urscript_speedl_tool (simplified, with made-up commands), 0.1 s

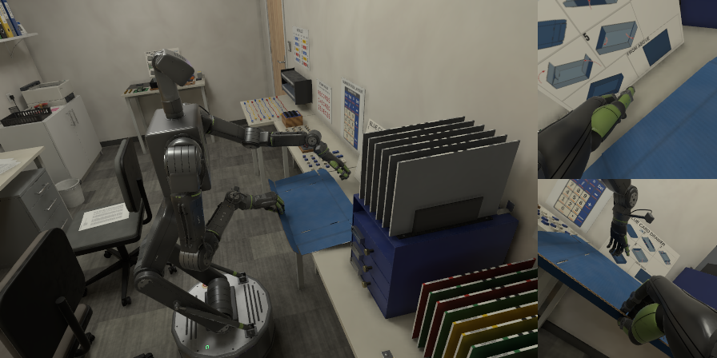R -34 804 1106, 52 84 14, 82 -54 20, 0, tips 16 36 122, 21 48 124, 3 48 124, -12 49 120, -27 49 109. L 229 776 1256, -10 97 -21, -99 -8 7, 0, tips 64 -96 80, 23 -81 105, 5 -84 111, -14 -78 106, -32 -68 91. Base. Camera 834, -5 50 86, 99 10 0

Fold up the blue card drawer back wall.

right: speedl(in_tool([-0.004, -0.024, 0.020, -0.34, -0.06, 0.03]), a=5)
right: rq_move(255)
right: set_thumb([0.000, 0.000, 0.000])
right: set_index([0.000, 0.000, 0.000])
right: set_middle([0.000, 0.000, 0.000])
right: set_ring([0.000, 0.000, 0.000])
right: set_little([0.000, 0.000, 0.000])
left: speedl(in_tool([-0.005, -0.058, 0.114, 0.00, 0.00, 0.00]), a=5)
left: rq_move(255)
left: set_thumb([0.000, 0.000, 0.000])
left: set_index([0.000, 0.000, 0.000])
left: set_middle([0.000, 0.000, 0.000])
left: set_ring([0.000, 0.000, 0.000])
left: set_little([0.000, 0.000, 0.000])
set_base([0.000, 0.000, 0.00])
